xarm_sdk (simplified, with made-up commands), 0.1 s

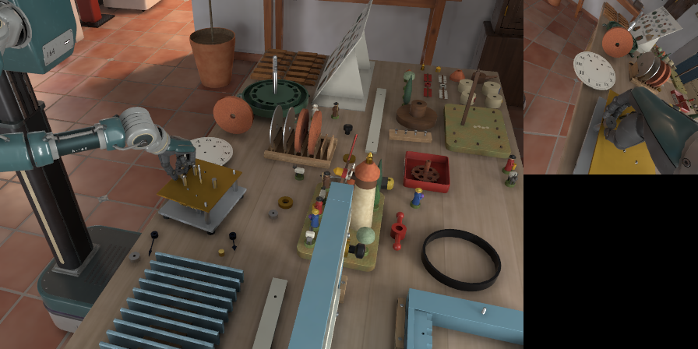R 488 -146 895, 0 0 -100, 34 94 0, 14, tips 10 33 123, 25 58 125, 6 66 125, -10 40 62, -21 39 56. Base. Camera 953 -994 1622, -21 76 -62, 97 25 -2
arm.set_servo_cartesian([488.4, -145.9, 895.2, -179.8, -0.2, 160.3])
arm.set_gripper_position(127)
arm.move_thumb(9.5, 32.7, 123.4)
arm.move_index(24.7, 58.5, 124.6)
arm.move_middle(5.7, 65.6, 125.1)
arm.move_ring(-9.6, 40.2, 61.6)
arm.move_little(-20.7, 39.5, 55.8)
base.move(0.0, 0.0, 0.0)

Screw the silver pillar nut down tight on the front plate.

arm.set_servo_cartesian([491.2, -147.2, 895.8, -179.8, -0.2, 151.8])
arm.set_gripper_position(0)
arm.move_thumb(21.5, 65.7, 107.4)
arm.move_index(20.7, 42.6, 117.9)
arm.move_middle(5.4, 46.3, 116.9)
arm.move_ring(-9.6, 40.2, 58.6)
arm.move_little(-20.8, 39.2, 54.4)
base.move(0.1, 0.0, 0.0)
